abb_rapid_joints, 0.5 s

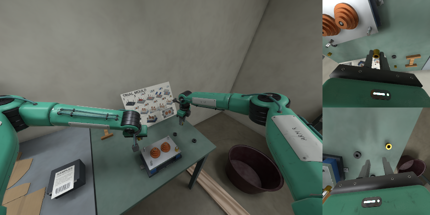R joints 93 23 -112 68 -79 73 -7, 719 -162 82, -1 -1 -100, 77 -63 -1, 37. L joints 97 37 -107 122 67 -76 91, 535 122 141, 35 2 -94, -3 100 1, 20. Torso joints 631. Base. Camera 144 -1 637, 81 -1 -59, -1 -100 0
T_ROB_R: MoveAbsJ [93.0,22.8,-111.6,68.2,-79.3,72.8,-7.5], vmax, fine, tool0;
T_ROB_R: g_MoveTo 36.7;
T_ROB_L: MoveAbsJ [96.8,36.8,-106.5,121.6,66.7,-76.3,90.8], vmax, fine, tool0;
T_ROB_L: g_MoveTo 19.9;
Set_torso [631.0];
Set_base [0.0,0.0,0.0];

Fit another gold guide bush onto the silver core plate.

T_ROB_R: MoveAbsJ [89.5,17.9,-110.9,53.7,-78.5,72.9,-16.4], vmax, fine, tool0;
T_ROB_L: MoveAbsJ [96.5,31.6,-105.5,124.5,67.4,-80.8,101.8], vmax, fine, tool0;
T_ROB_L: g_MoveTo 0.4;
Set_torso [628.7];
